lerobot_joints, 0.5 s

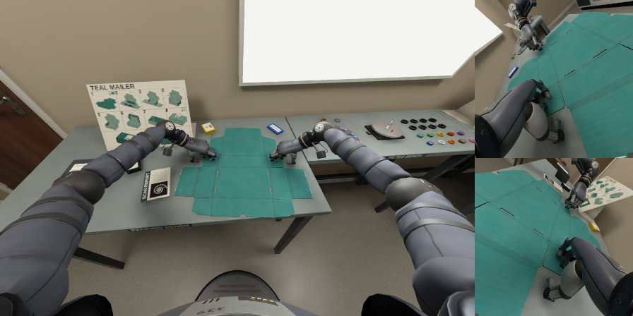R joints 60 38 -64 62 106 -69 -74, 602 -204 849, 1 8 -100, 11 99 8, 29, tips 15 16 107, 16 78 108, 6 43 74, -10 40 66, -21 39 60. L joints 62 32 -67 59 106 -67 -73, 611 152 849, 1 -8 -100, -6 99 -9, 29, tips 16 -16 107, 16 -78 108, 6 -43 74, -10 -40 66, -21 -39 60. Torso joints 700. Base. Head 0 48. Camera 127 0 1410, 67 0 -74, 0 -100 0
{"right_j1.pos": 59.5, "right_j2.pos": 37.8, "right_j3.pos": -63.6, "right_j4.pos": 62.3, "right_j5.pos": 106.0, "right_j6.pos": -68.6, "right_j7.pos": -73.5, "right_grip.pos": 31, "right_thumb_x.pos": 15.5, "right_thumb_y.pos": 16.2, "right_thumb_z.pos": 106.8, "right_index_x.pos": 15.9, "right_index_y.pos": 77.7, "right_index_z.pos": 107.7, "right_middle_x.pos": 5.9, "right_middle_y.pos": 43.4, "right_middle_z.pos": 74.4, "right_ring_x.pos": -9.9, "right_ring_y.pos": 40.0, "right_ring_z.pos": 66.2, "right_little_x.pos": -21.1, "right_little_y.pos": 39.2, "right_little_z.pos": 59.6, "left_j1.pos": 62.3, "left_j2.pos": 31.8, "left_j3.pos": -67.3, "left_j4.pos": 59.5, "left_j5.pos": 106.1, "left_j6.pos": -67.2, "left_j7.pos": -72.6, "left_grip.pos": 31, "left_thumb_x.pos": 15.7, "left_thumb_y.pos": -16.1, "left_thumb_z.pos": 106.8, "left_index_x.pos": 15.9, "left_index_y.pos": -77.6, "left_index_z.pos": 107.7, "left_middle_x.pos": 6.1, "left_middle_y.pos": -43.4, "left_middle_z.pos": 74.3, "left_ring_x.pos": -9.7, "left_ring_y.pos": -40.2, "left_ring_z.pos": 66.0, "left_little_x.pos": -21.4, "left_little_y.pos": -39.1, "left_little_z.pos": 59.6, "t1.pos": 700.0, "forward.pos": 0.0, "left.pos": 0.0, "turn_left.pos": 0.0, "pan.pos": -0.1, "tilt.pos": 47.9}

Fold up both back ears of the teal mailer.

{"right_j1.pos": 59.9, "right_j2.pos": 36.8, "right_j3.pos": -63.7, "right_j4.pos": 64.3, "right_j5.pos": 104.8, "right_j6.pos": -67.7, "right_j7.pos": -70.4, "right_grip.pos": 31, "right_thumb_x.pos": 17.3, "right_thumb_y.pos": 15.4, "right_thumb_z.pos": 107.7, "right_index_x.pos": 15.5, "right_index_y.pos": 77.7, "right_index_z.pos": 107.6, "right_middle_x.pos": 5.8, "right_middle_y.pos": 43.3, "right_middle_z.pos": 74.4, "right_ring_x.pos": -10.0, "right_ring_y.pos": 40.0, "right_ring_z.pos": 65.7, "right_little_x.pos": -20.8, "right_little_y.pos": 38.9, "right_little_z.pos": 60.3, "left_j1.pos": 62.6, "left_j2.pos": 30.4, "left_j3.pos": -67.4, "left_j4.pos": 61.5, "left_j5.pos": 104.7, "left_j6.pos": -66.2, "left_j7.pos": -69.1, "left_grip.pos": 31, "left_thumb_x.pos": 15.6, "left_thumb_y.pos": -16.3, "left_thumb_z.pos": 106.9, "left_index_x.pos": 15.7, "left_index_y.pos": -77.4, "left_index_z.pos": 107.1, "left_middle_x.pos": 6.1, "left_middle_y.pos": -43.5, "left_middle_z.pos": 74.7, "left_ring_x.pos": -9.7, "left_ring_y.pos": -40.2, "left_ring_z.pos": 66.1, "left_little_x.pos": -21.1, "left_little_y.pos": -39.3, "left_little_z.pos": 59.6, "t1.pos": 699.7, "forward.pos": 0.0, "left.pos": 0.0, "turn_left.pos": 0.0, "pan.pos": -0.1, "tilt.pos": 47.9}
